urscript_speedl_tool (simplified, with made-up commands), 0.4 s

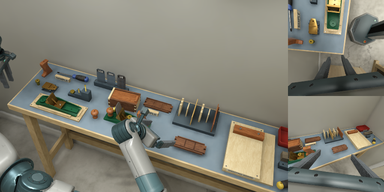R 108 963 719, 55 67 50, 67 0 -74, 128. L -675 1076 1109, -1 100 -1, -10 -1 -99, 44. Base. Camera 1200, 3 72 69, 100 -4 0

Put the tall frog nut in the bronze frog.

right: speedl(in_tool([0.000, 0.000, -0.001, 0.00, 0.00, 0.00]), a=5)
right: rq_move(0)
left: speedl(in_tool([0.131, -0.162, 0.029, 0.01, 0.00, -0.71]), a=5)
left: rq_move(167)
set_base([0.000, 0.000, 0.000])
